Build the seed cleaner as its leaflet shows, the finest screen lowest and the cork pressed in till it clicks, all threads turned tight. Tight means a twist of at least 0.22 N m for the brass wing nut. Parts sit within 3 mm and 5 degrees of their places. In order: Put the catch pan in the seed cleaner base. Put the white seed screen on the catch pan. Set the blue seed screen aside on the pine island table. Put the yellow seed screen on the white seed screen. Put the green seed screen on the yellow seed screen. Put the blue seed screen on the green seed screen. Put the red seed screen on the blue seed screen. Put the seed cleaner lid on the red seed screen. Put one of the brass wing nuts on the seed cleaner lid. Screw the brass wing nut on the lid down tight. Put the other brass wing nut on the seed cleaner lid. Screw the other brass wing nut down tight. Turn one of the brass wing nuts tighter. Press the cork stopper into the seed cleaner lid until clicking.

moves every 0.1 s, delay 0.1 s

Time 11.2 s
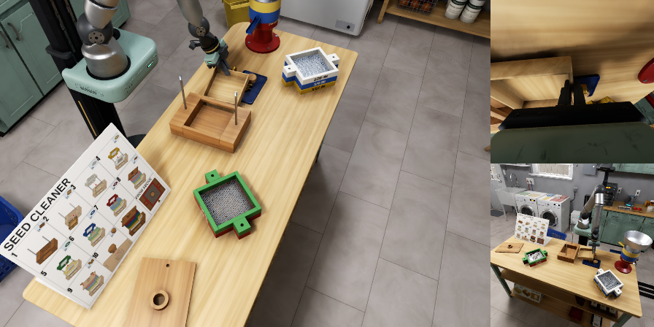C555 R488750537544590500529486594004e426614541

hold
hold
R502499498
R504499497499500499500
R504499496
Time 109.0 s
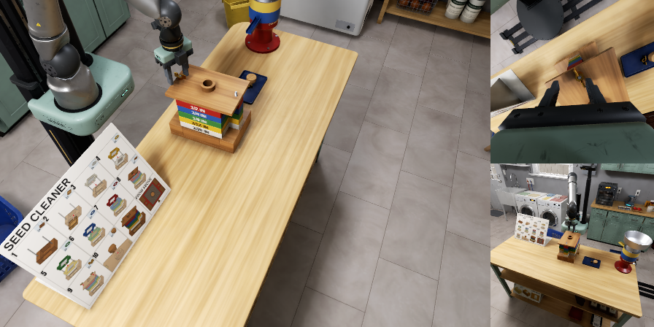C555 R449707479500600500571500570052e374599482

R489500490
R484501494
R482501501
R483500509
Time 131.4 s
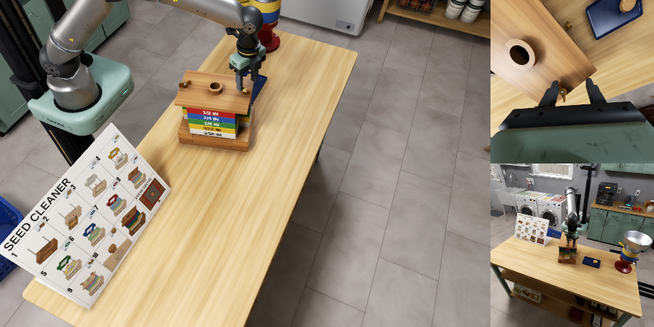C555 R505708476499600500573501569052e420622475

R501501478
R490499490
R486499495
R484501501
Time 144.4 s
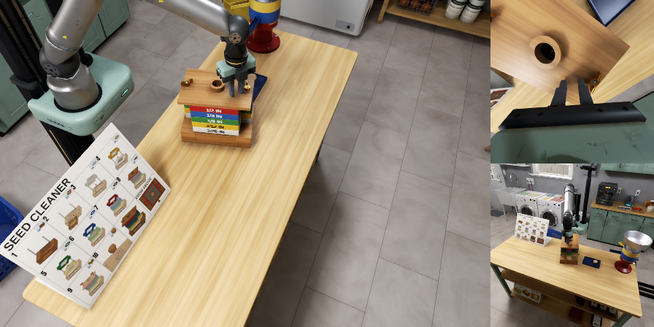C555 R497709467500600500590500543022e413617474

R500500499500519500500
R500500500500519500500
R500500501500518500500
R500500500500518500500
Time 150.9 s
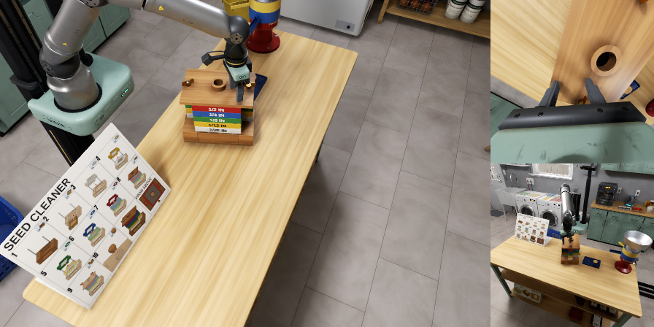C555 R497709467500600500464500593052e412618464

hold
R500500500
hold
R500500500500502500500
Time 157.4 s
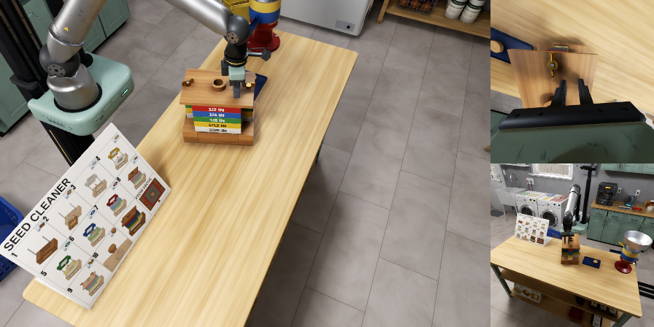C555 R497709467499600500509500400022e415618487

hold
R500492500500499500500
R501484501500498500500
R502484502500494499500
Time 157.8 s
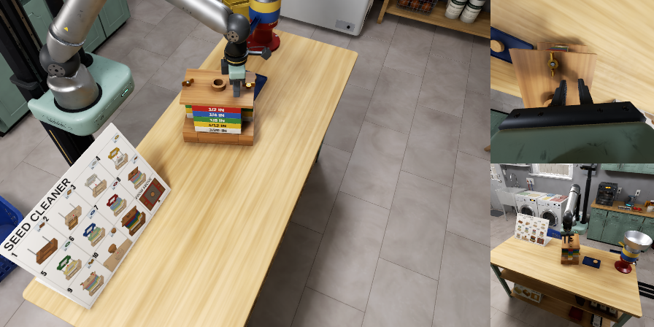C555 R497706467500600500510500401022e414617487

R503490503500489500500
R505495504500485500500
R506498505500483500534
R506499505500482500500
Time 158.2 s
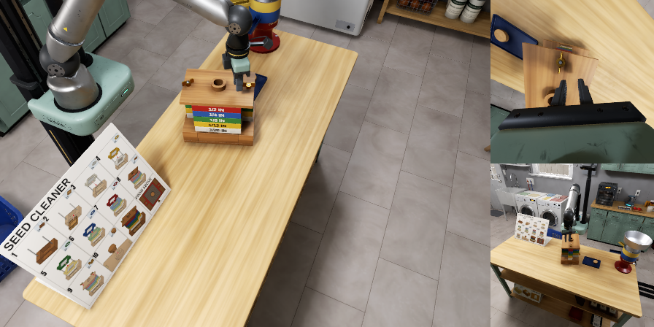C555 R499703468500600500528500404023e414617486

R506499504500482500500
R506499505500482500500
R506499505500482500500
R506499505500482500500
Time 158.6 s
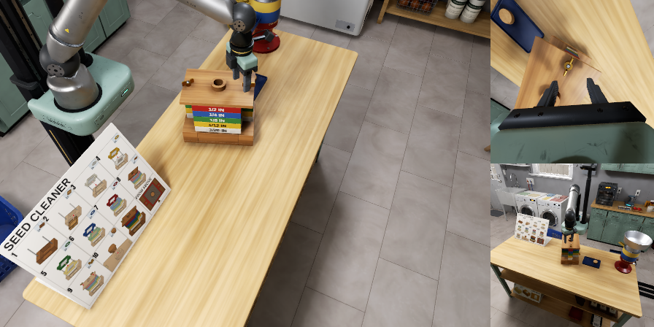C555 R502702471500600499556499417056e416618485

R505499505500482500500
R505499505500482501500
R506499505500482501500
R506499505500482500500
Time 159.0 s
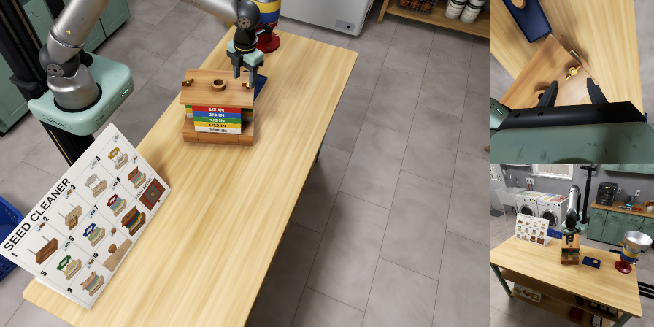C555 R504702473499600499575500434056e417619485

R506498505501482500500
R506499504501483500500
R505501503500485500500
R503503503500490500500
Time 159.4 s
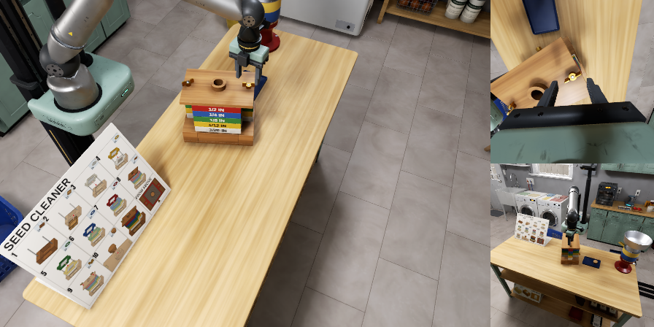C555 R507702475500600500591500459056e419621483

R501506502500495500500
R501505500
hold
R500500500
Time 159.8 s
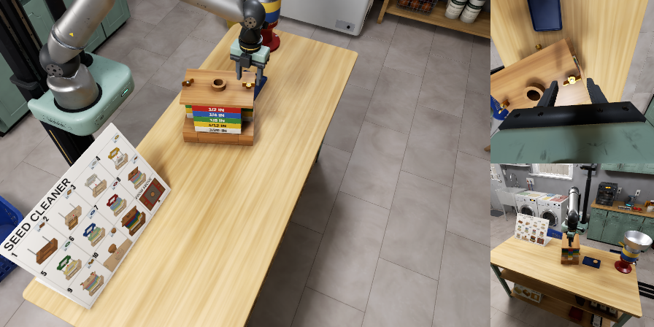C555 R507703475500600500593500463056e420622483

hold
R500500500500499500496
R500500500500494500500
R500500500500488500500
R500500500500478500500
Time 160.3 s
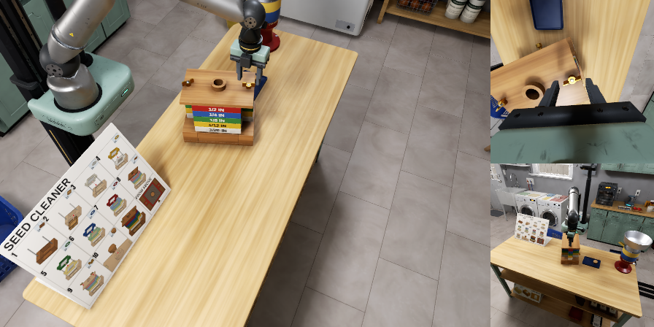C555 R507703475500600500596500472052e420622483

R500502500500472500500e499500490
R500509500500482500500
R500515500500494500500
R500512501
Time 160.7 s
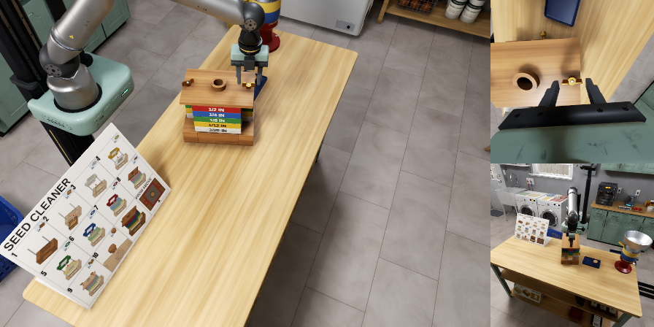C555 R507707475500600499600500499052e421622480

hold
hold
R500500500500500500478
hold
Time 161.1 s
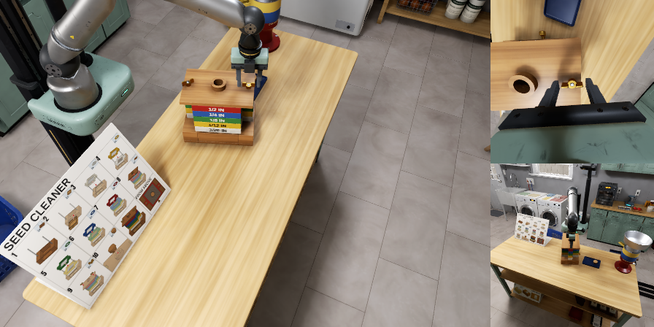C555 R507708475500600499600500499041e421622480

hold
hold
R500500500500503500500
R500500500500517500500
R500500500500532500500
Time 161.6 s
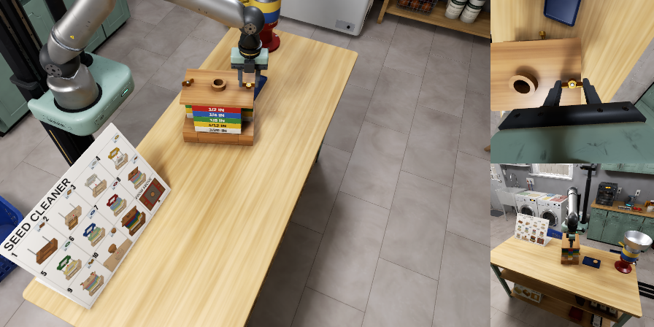C555 R507708475500600500600500494041e421622481

R500500500500538500500
R500500500500536500511
R500500500500522500500
hold
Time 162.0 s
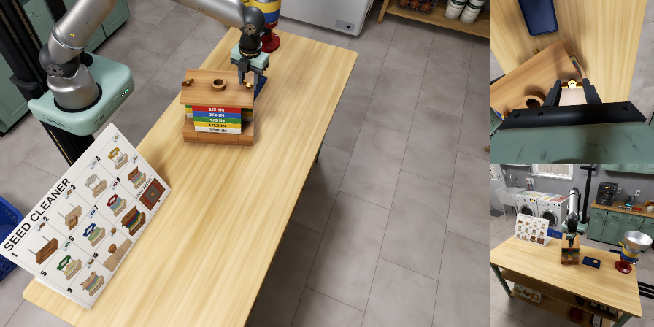C555 R507708475499600500583500444052e421623484

hold
R500500500500503500500
R500500500500521500500
R500500500499539499500
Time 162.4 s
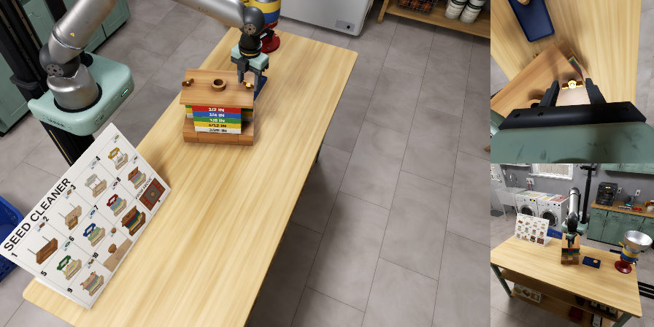C555 R507708475499600500578500437052e421623485

R500500500499547499500
R500499501500545500500
R500500500500527500500
R500500500500509500500
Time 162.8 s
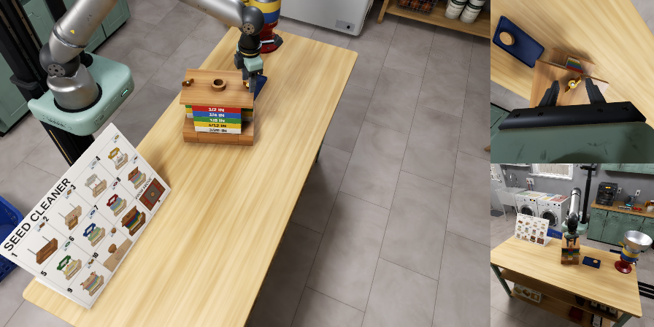C555 R507708475500600500528500404052e422623489

hold
hold
R508498499
R516496497
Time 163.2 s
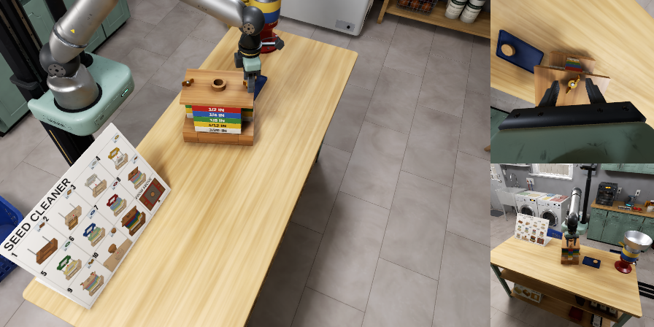C555 R507708475500600500520500402052e422623489

R517497487
R513499478
R506500478
R499500483
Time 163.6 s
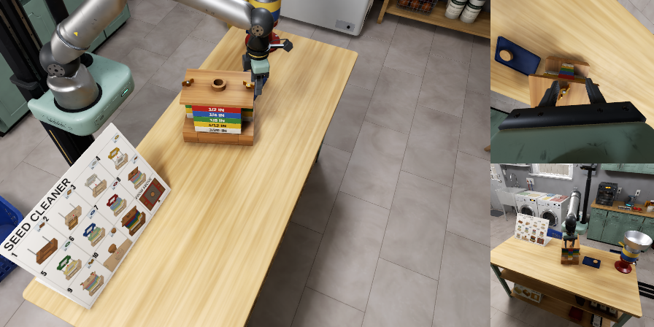C555 R514707469500600500520500402052e427629485

R491500487
R485500488
R481500494
R479500499
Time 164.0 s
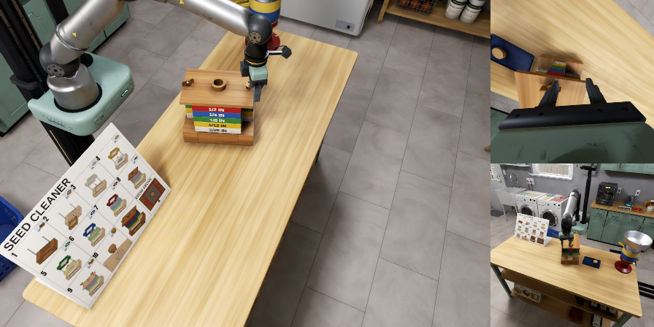C555 R511707464500600500520500402052e425626484

R482499506
R488499512
R496500515
R502501517
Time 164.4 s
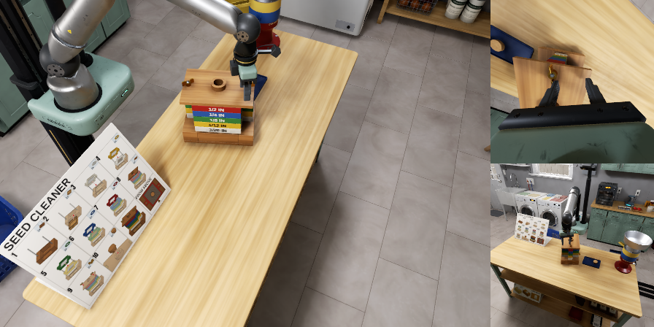C555 R503707466500600499520499402051e419621486

R509501516
R515500512
R519500507
R521501502
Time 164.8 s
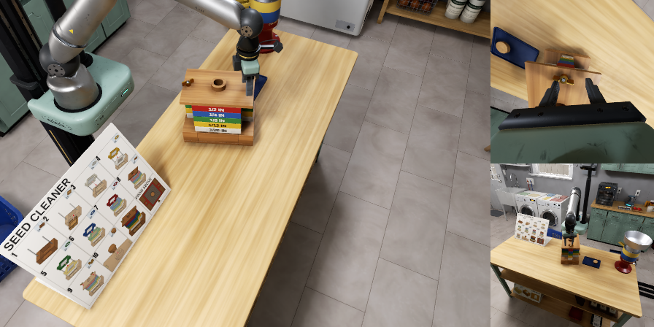C555 R508707472500600500520500402052e423625488

R517501494
R511500488
R504500485
R498500484
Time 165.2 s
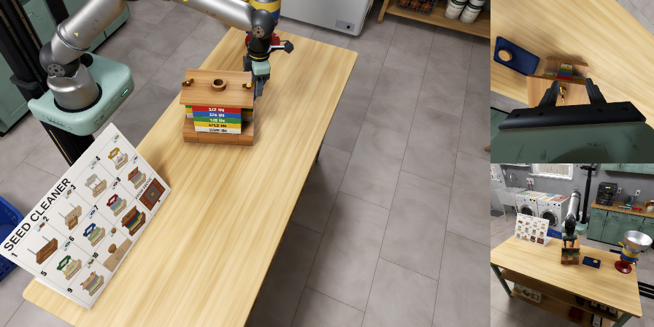C555 R514707469499600500521500402052e428629486

R490500485
R484500487
R481500494
R480500499
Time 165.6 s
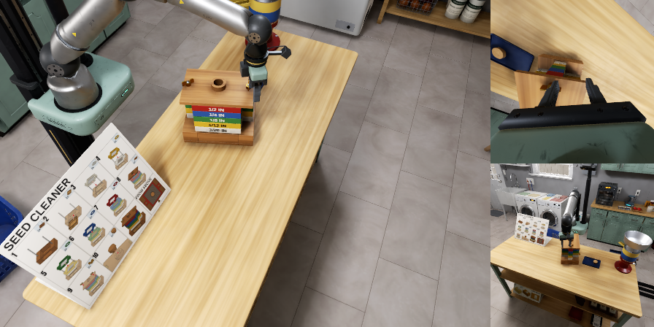C555 R511707464500600500520500402052e425626484

R483500507
R488500512
R495500514
R501500516
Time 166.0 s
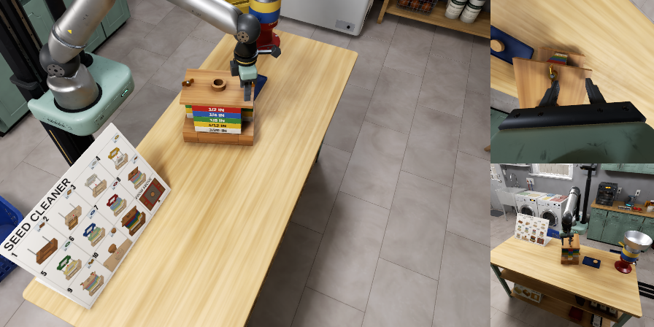C555 R504707466500600500520499402051e420621486

R509500516
R515501513
R519501507
R521501501
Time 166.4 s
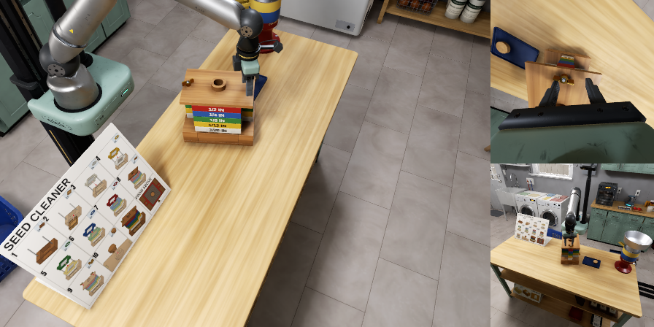C555 R508707472499600500521500402052e423625488

R518501493
R511500488
R504500485
R498500484
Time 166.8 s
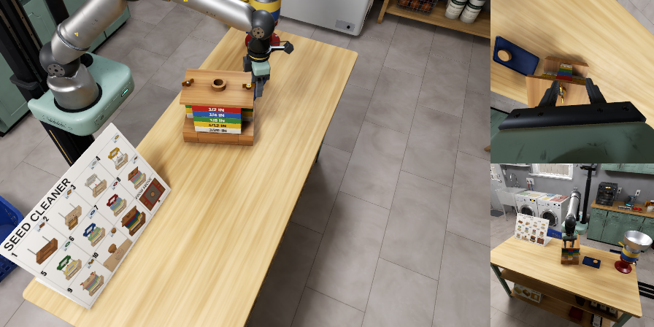C555 R514708469499600500521500402053e428629486

R491500485
R484500488e488488493
R481500493
R479500498
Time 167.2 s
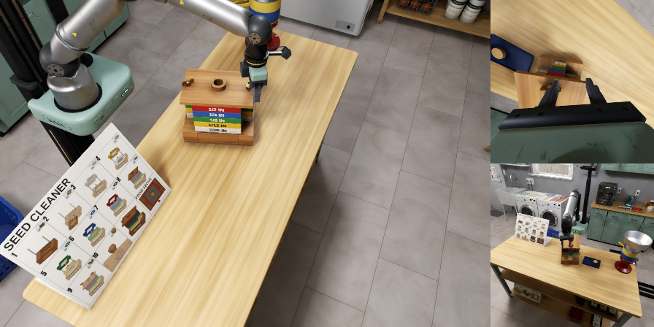C555 R511708464500600500520500402052e425626484

R483500507
R488500512
R496500515
R502500516
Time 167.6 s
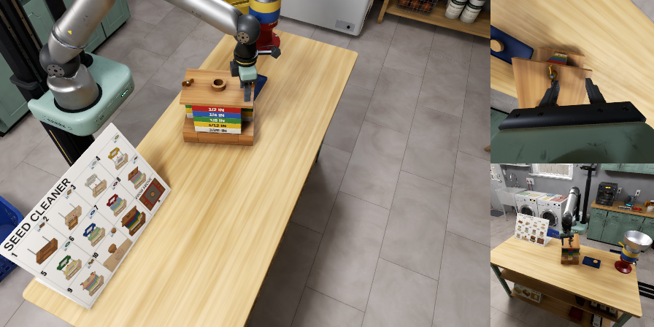C555 R503708466500600499520499402051e419621486

R509500516
R513500514
R509501513
R503502513
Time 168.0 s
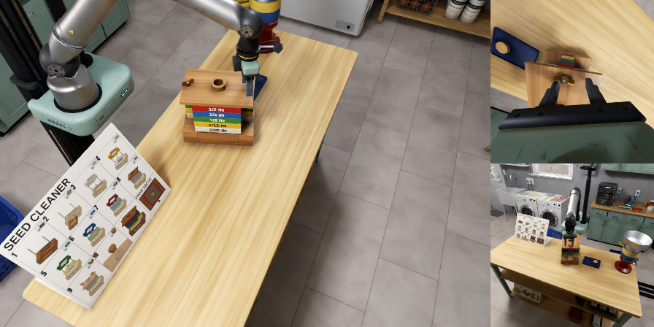C555 R507708473500600500520500402052e422623488

R499501508
hold
hold
hold
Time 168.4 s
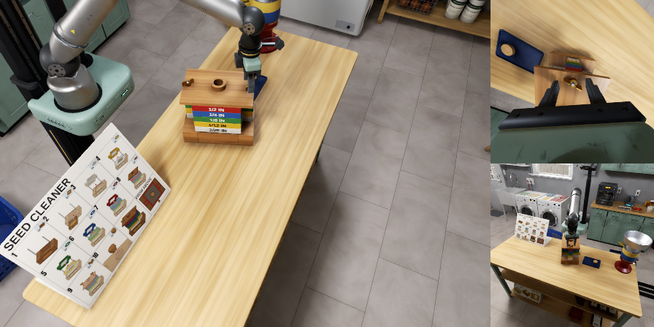C555 R507708475500600500520500402052e422623489

R500500500500497500500
R500500500500479500500
R500500500500461500500
R500500500500453500500
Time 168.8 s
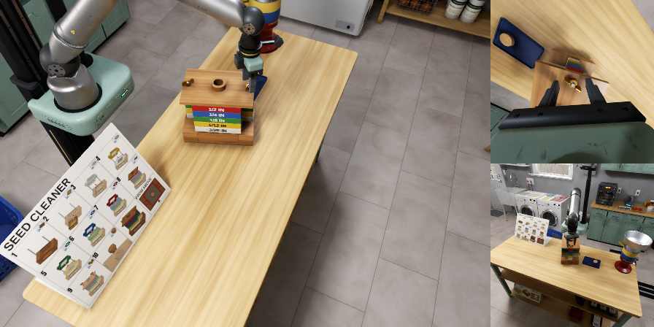C555 R507708476500600500542500409052e421623488

R500500500500452500500
R500500500500451500500
R500500500501451501500
R500500500501452501500
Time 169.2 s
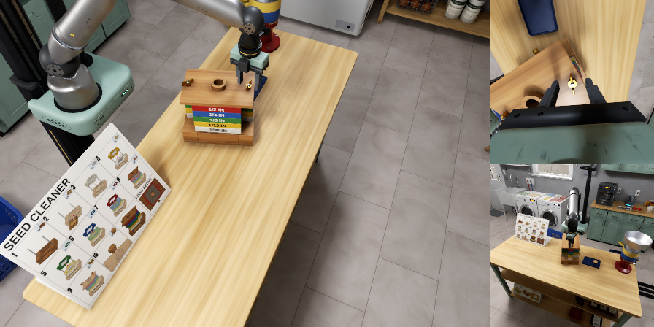C555 R507708476500600499593500462052e421622483

R500500499500452500500
R500500500500452500500
R500500500500451500500
R500501500500451501500
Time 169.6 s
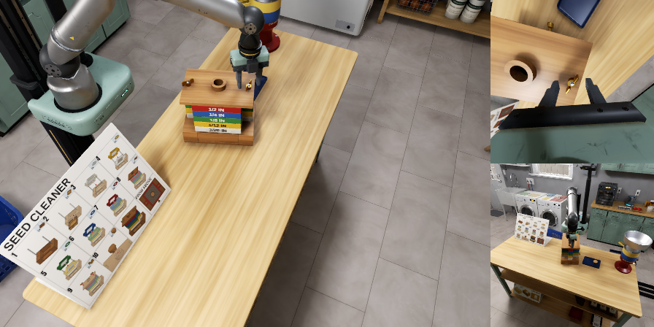C555 R507708476500600500593500535052e421623479

R500500500500452501500
R500500500500452500500
R500500500501451500500e499502485
R500500500501451501500
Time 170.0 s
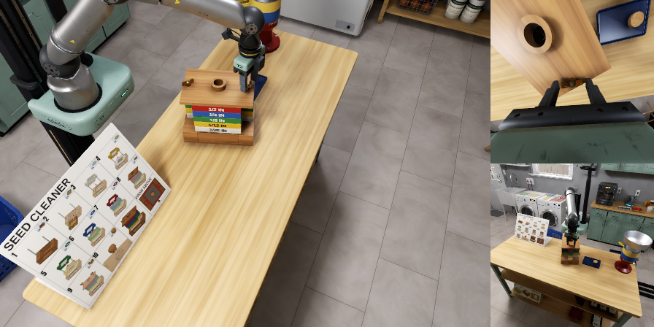C555 R507708476500600499544500590052e420623474

R500500499500452501500
R500500501500452500500
R500501500500453500500
R500501499500458500500
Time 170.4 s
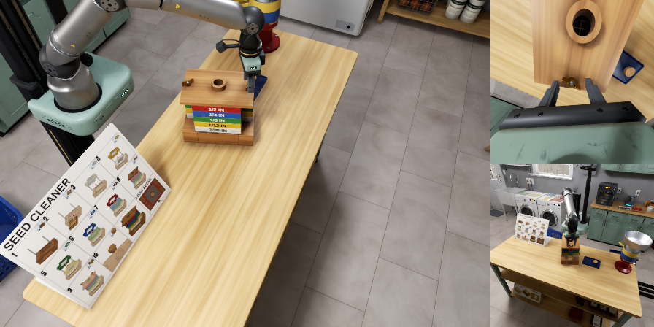C555 R507708476500600500471500596052e421624468

R500500500500466500500
R500501500500480500500
R500503500
hold
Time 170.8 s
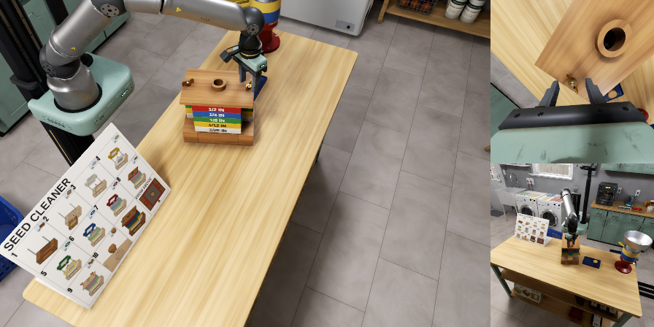C555 R507709475500600499434500575052e421625465

R500501500
R500501500500500500470
R500500500
hold
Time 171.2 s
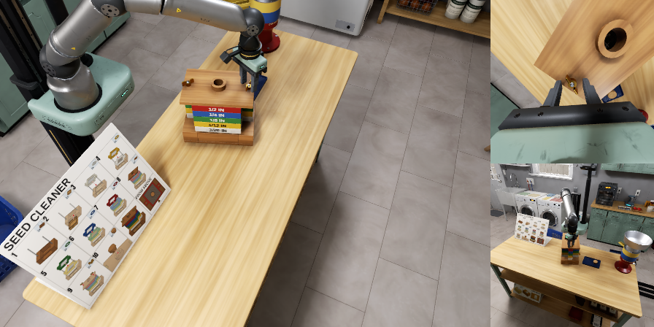C555 R507709475500600499434500575022e421625465

hold
R500500500500504500500
R500500500500521500500
R500500500500539500500
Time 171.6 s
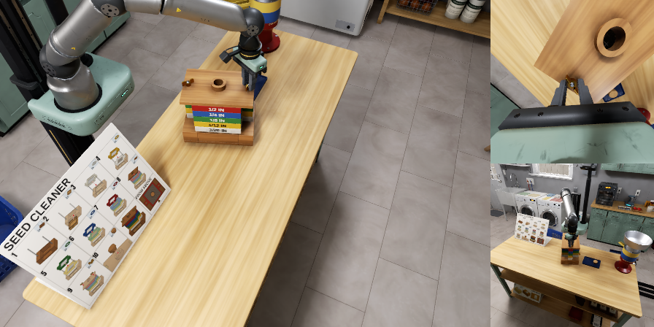C555 R507709475500600500446500584022e421625466

R500500500500547500500
R500500500500548500500e500497509
R500500500500548500500
R500500500500548500500
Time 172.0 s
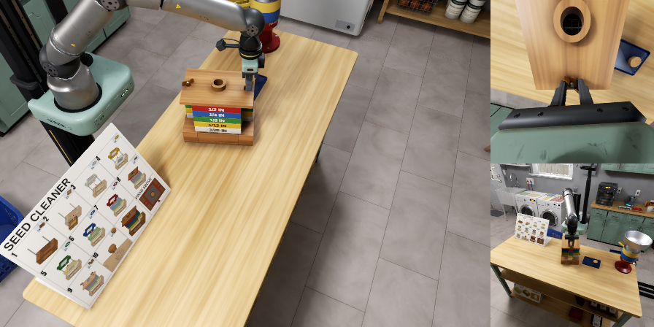C555 R507709475500600500516500599022e421624470

R500499500499543500500
R500499500499535500500
R500499501500527499500
R500500501500522499500
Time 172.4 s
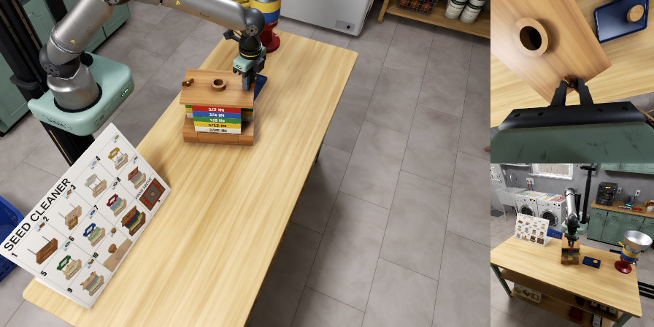C555 R507709475499600500563501578022e421623474

R500500501500519500500
R500500500500518500500
R500500500500518500500
R500500501500519500500
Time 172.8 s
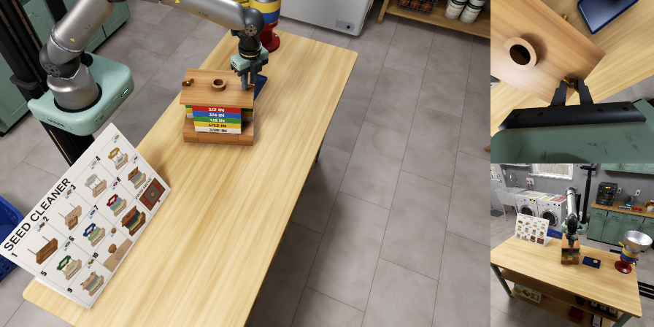C555 R507709475500600500583500556022e421623476

R500500501500519500500
R500500501500519500500
R500500501500518500500
R500500501500518500500
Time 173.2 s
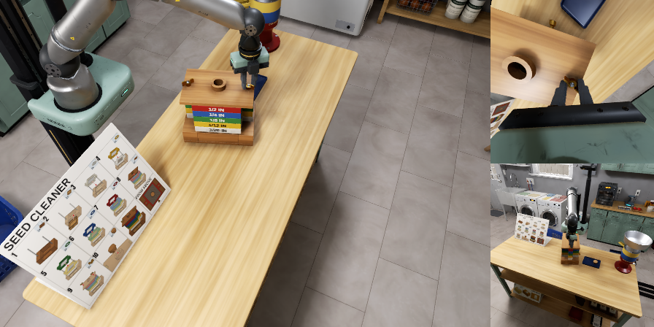C555 R507709475500600500597500526022e421623479

R500500501500519500500
R500500501500519500500
R500500500500519500500
R501500500500519499500
